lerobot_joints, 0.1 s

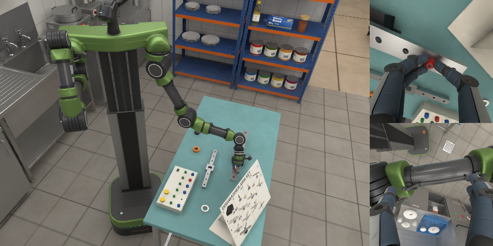R joints -4 81 128 -3 111 2, 253 -201 1659, 0 0 -100, 100 0 0, 126, tips 0 -75 146, 12 74 147, -12 74 147. L joints 63 22 62 36 -74 100, 371 670 946, -6 3 -100, 98 -17 -7, 9, tips 0 13 144, 12 -13 146, -12 -13 146. Torso joints 844. Base. Camera 1488 93 2451, -72 15 -68, 17 98 3
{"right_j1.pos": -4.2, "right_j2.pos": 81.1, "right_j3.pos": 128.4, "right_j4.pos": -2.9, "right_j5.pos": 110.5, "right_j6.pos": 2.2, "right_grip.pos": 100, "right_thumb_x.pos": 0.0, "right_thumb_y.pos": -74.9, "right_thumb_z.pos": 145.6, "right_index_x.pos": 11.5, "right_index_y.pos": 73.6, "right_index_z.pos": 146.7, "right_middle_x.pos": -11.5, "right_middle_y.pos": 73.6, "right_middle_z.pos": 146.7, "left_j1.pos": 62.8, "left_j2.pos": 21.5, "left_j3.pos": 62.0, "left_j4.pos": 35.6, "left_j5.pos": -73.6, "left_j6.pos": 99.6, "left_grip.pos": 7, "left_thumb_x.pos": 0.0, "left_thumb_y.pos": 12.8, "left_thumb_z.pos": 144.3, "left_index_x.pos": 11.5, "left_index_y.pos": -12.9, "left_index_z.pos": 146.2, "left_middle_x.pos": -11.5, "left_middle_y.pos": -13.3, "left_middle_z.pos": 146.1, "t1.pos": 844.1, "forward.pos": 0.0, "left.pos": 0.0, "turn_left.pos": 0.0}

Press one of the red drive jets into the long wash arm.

{"right_j1.pos": -4.3, "right_j2.pos": 81.1, "right_j3.pos": 128.4, "right_j4.pos": -2.9, "right_j5.pos": 110.5, "right_j6.pos": 2.2, "right_grip.pos": 100, "right_thumb_x.pos": 0.0, "right_thumb_y.pos": -74.8, "right_thumb_z.pos": 145.6, "right_index_x.pos": 11.5, "right_index_y.pos": 73.6, "right_index_z.pos": 146.8, "right_middle_x.pos": -11.5, "right_middle_y.pos": 73.6, "right_middle_z.pos": 146.8, "left_j1.pos": 61.5, "left_j2.pos": 21.8, "left_j3.pos": 60.7, "left_j4.pos": 33.0, "left_j5.pos": -72.0, "left_j6.pos": 100.4, "left_grip.pos": 0, "left_thumb_x.pos": 0.0, "left_thumb_y.pos": -3.3, "left_thumb_z.pos": 137.3, "left_index_x.pos": 11.5, "left_index_y.pos": 0.7, "left_index_z.pos": 141.0, "left_middle_x.pos": -11.5, "left_middle_y.pos": 1.6, "left_middle_z.pos": 140.1, "t1.pos": 844.1, "forward.pos": 0.0, "left.pos": 0.0, "turn_left.pos": 0.0}
